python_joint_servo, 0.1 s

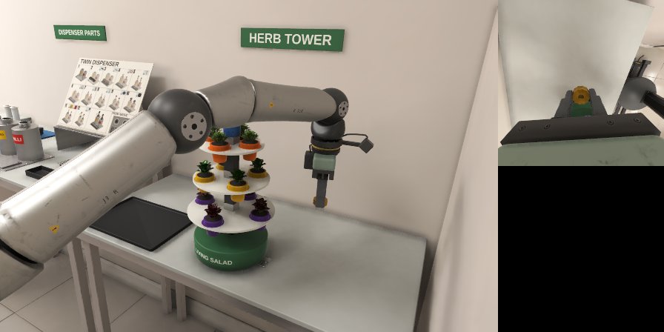R joints 21 55 -3 42 3 82 -129, 688 -259 196, 1 0 -100, -96 -27 0, 31. Torso joints 436. Base. Camera -58 -470 560, 82 45 -35, 49 -87 2
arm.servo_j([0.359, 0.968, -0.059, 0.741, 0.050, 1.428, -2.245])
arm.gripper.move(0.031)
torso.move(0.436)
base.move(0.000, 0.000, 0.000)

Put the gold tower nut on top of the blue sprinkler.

arm.servo_j([0.333, 0.877, -0.076, 0.757, 0.054, 1.510, -2.379])
arm.gripper.move(0.023)
torso.move(0.437)
